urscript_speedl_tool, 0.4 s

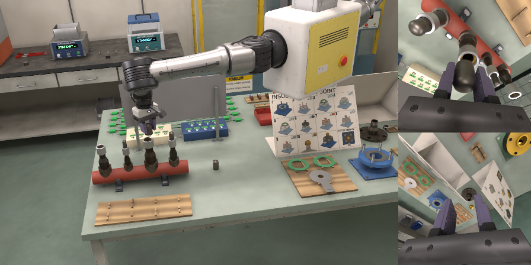R 514 515 1839, 0 100 0, 35 0 94, 34. L -258 783 1427, 1 100 1, -78 1 -62, 33. Base. Camera 1045, -3 50 87, 100 6 0

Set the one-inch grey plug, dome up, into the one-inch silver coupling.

speedl(in_tool([0.000, 0.000, 0.000, 0.00, 0.00, 0.00]), a=5) # right
rq_move(164) # right
speedl(in_tool([-0.006, 0.016, 0.005, 0.00, 0.00, 0.00]), a=5) # left
rq_move(191) # left
set_base([0.000, 0.000, 0.000])
